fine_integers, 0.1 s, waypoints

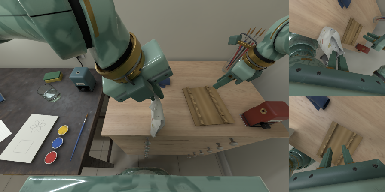R 460 -297 963, 17 19 -97, 71 -71 -1, 30. L 325 -30 1068, 15 -47 -87, 19 -85 49, 7. Base. Head 0 55. Camera 172 0 1282, 57 0 -82, 0 -100 0
45968,-29718,96269,-27827,-11505,-3544,2999,32500,-2993,106781,26179,3003,1401,723,0,0,0,7,9581

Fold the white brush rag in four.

45964,-29768,96313,-27824,-11506,-3545,2999,31348,-3797,106158,26089,2989,1394,527,3,-15,-2,7,9543
